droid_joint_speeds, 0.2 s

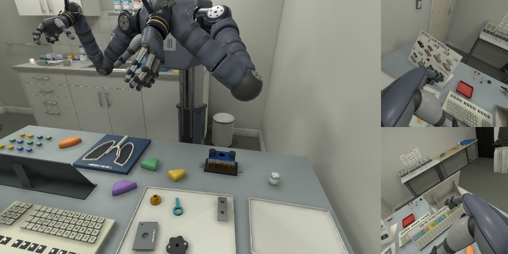R joints 2 44 49 140 79 -92 71, 392 -329 465, 39 74 -55, 87 -49 -4, 96, tips 15 -12 123, 24 105 124, 6 106 125, -10 40 67, -21 39 60. L joints 51 38 -36 134 24 -113 126, 529 181 421, 60 -45 -66, -50 -86 13, 96, tips 15 12 123, 21 -106 124, 4 -106 125, -13 -107 122, -28 -104 102. Torso joints 855. Base. Camera 887 580 535, -76 -45 -46, -51 86 0

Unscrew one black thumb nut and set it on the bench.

[0.00, 0.00, 0.02, 0.01, 0.02, -0.01, 0.01, 0.00, 0.000, 0.000, 0.000, 0.000, 0.000, 0.000, 0.000, 0.000, 0.000, 0.000, 0.000, 0.000, 0.000, 0.000, 0.000, 0.00, 0.00, 0.00, 0.03, 0.00, -0.02, 0.01, 0.00, 0.000, 0.000, 0.000, 0.000, 0.000, 0.000, 0.000, 0.000, 0.000, 0.000, 0.000, 0.000, 0.000, 0.000, 0.000, 0.000, 0.000, 0.000, 0.20]
